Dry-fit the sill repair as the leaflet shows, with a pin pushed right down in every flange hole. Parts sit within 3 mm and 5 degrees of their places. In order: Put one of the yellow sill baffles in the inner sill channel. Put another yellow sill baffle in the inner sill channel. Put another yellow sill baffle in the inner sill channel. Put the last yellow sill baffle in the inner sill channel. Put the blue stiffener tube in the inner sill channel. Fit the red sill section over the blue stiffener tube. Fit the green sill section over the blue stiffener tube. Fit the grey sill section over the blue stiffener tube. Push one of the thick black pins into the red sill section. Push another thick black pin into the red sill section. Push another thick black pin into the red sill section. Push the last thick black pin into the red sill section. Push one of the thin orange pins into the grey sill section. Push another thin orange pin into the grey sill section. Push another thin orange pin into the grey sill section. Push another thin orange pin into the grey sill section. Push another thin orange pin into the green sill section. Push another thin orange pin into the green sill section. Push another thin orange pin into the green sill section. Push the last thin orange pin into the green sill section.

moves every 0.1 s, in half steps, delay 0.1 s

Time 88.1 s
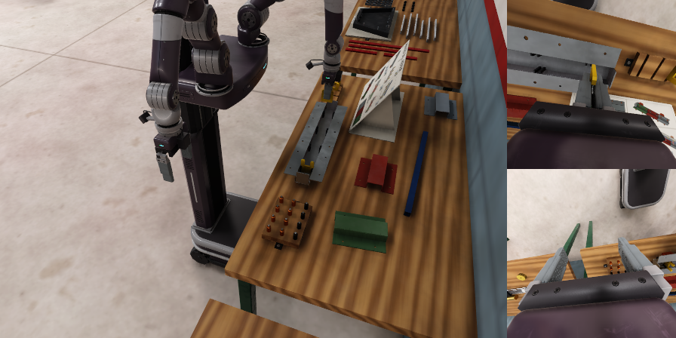C543 R440681435500600500536500593094e452571480 L572718579500600500535500594010e555593586

L467500394
L465500395
L466500396500502500500
L467500394
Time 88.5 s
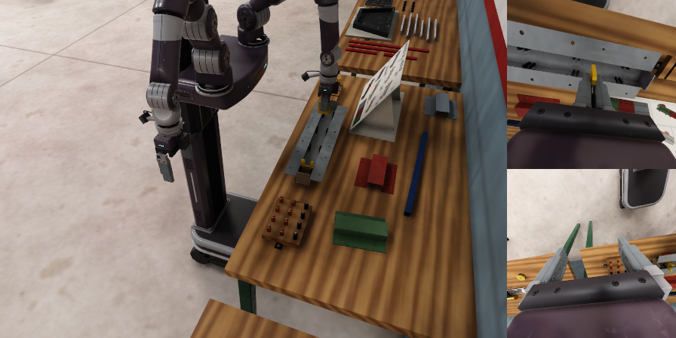C543 R441681435500600500536500593094e452571480 L565718553500600500535499594010e545595567

L467500394
L466502396
L469508403
L473514415
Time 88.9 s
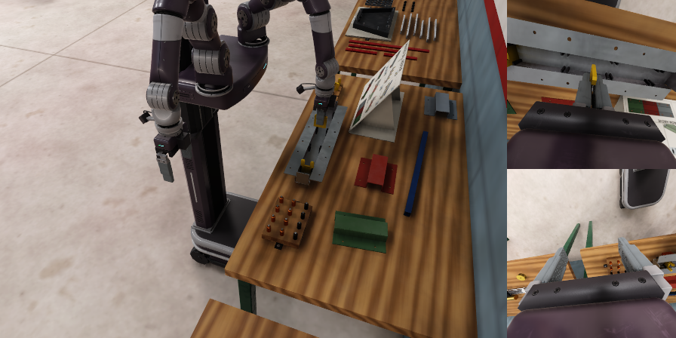C543 R441681435500600500536500593094e452571480 L559718533500600501536499593010e539598557

L483526444
L489532472
L496522491
L498508499
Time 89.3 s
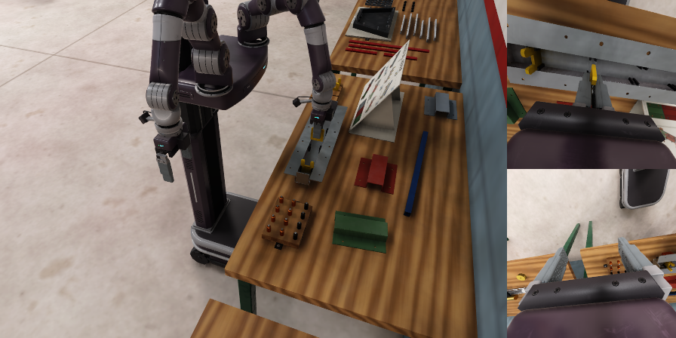C543 R441681435500600500536500593094e452571480 L554724520500600501536499593010e535606550

hold
hold
hold
hold
hold
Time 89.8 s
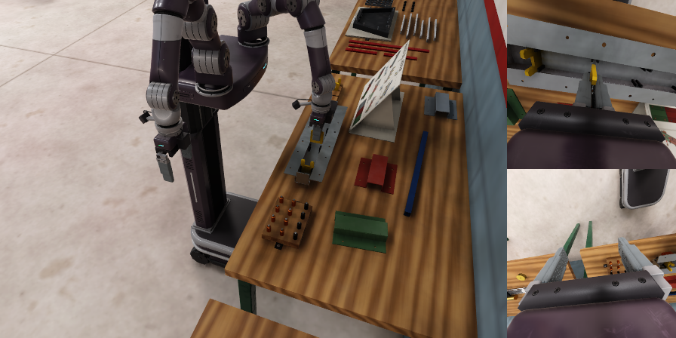C543 R440681435500600500536500593094e452571480 L554724520500600500536500593010e535606549

L500498504
hold
hold
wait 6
L498510506
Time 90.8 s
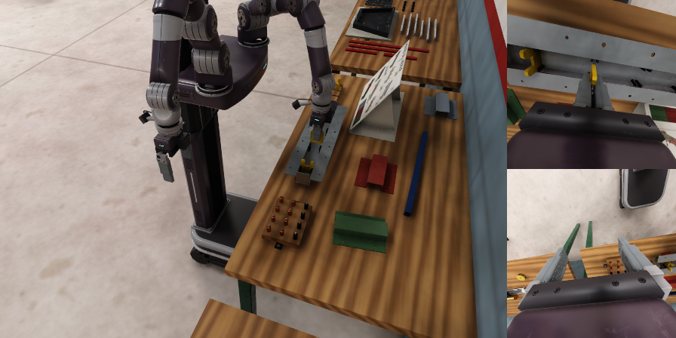C543 R441681435500600500536500593094e452571480 L554724520500600500536500593010e535606550

L496522510498498499500
L497526508
L500524504
L499526502500500500500
